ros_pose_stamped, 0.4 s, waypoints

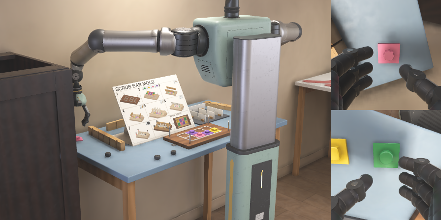R 268 -296 911, 1 -1 -100, -52 85 -1, 35, tips 0 -27 145, 23 25 146, 0 25 147, -23 25 146. L 566 511 936, -1 0 -100, 30 95 0, 35, tips 0 27 145, 23 -26 147, 0 -25 147, -23 -26 146. Base. Camera -1496 1323 1638, 81 -52 -28, -54 -84 -1
right_pose: {position: {x: 0.2678, y: -0.2962, z: 0.9109}, orientation: {x: -0.270, y: 0.963, z: -0.006, w: 0.005}}
right_gripper: {position: 0.0348}
right_thumb: {thumb_x: 0.0000, thumb_y: -0.0272, thumb_z: 0.1447}
right_index: {index_x: 0.0230, index_y: 0.0254, index_z: 0.1462}
right_middle: {middle_x: 0.0000, middle_y: 0.0254, middle_z: 0.1468}
right_ring: {ring_x: -0.0230, ring_y: 0.0251, ring_z: 0.1464}
left_pose: {position: {x: 0.5661, y: 0.5112, z: 0.9363}, orientation: {x: -0.150, y: -0.989, z: 0.001, w: 0.003}}
left_gripper: {position: 0.0352}
left_thumb: {thumb_x: 0.0000, thumb_y: 0.0274, thumb_z: 0.1448}
left_index: {index_x: 0.0230, index_y: -0.0256, index_z: 0.1465}
left_middle: {middle_x: 0.0000, middle_y: -0.0255, middle_z: 0.1465}
left_ring: {ring_x: -0.0230, ring_y: -0.0256, ring_z: 0.1465}
base: {forward: 0.0000, left: 0.0000, turn_left: 0.000}

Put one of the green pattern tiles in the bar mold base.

right_pose: {position: {x: 0.2564, y: -0.2951, z: 0.9049}, orientation: {x: -0.223, y: 0.975, z: -0.007, w: 0.004}}
right_gripper: {position: 0.0349}
right_thumb: {thumb_x: 0.0000, thumb_y: -0.0273, thumb_z: 0.1447}
right_index: {index_x: 0.0230, index_y: 0.0259, index_z: 0.1465}
right_middle: {middle_x: 0.0000, middle_y: 0.0258, middle_z: 0.1468}
right_ring: {ring_x: -0.0230, ring_y: 0.0257, ring_z: 0.1467}
left_pose: {position: {x: 0.5662, y: 0.5112, z: 0.9360}, orientation: {x: -0.151, y: -0.989, z: 0.001, w: 0.004}}
left_thumb: {thumb_x: 0.0000, thumb_y: 0.0275, thumb_z: 0.1446}
left_index: {index_x: 0.0230, index_y: -0.0259, index_z: 0.1466}
left_middle: {middle_x: 0.0000, middle_y: -0.0258, middle_z: 0.1466}
left_ring: {ring_x: -0.0230, ring_y: -0.0260, ring_z: 0.1466}
